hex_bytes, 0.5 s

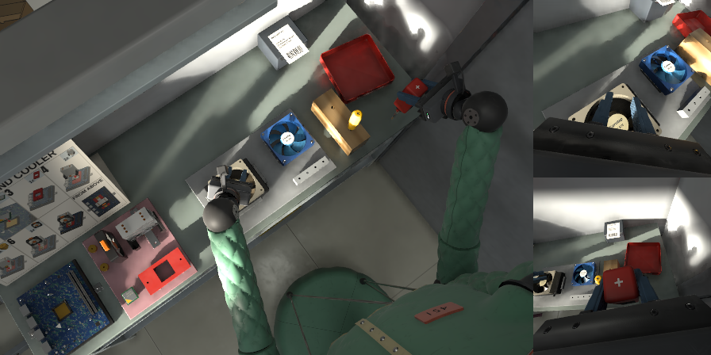R 356 1023 461, -50 67 55, 74 1 67, 42. L -80 1242 303, 13 71 69, 98 0 -19, 32. Base. Camera 2135, 0 97 23, 100 0 0

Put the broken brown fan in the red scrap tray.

8057F3800800800800B6B6D34F16DA83D7847C5AE2800800800
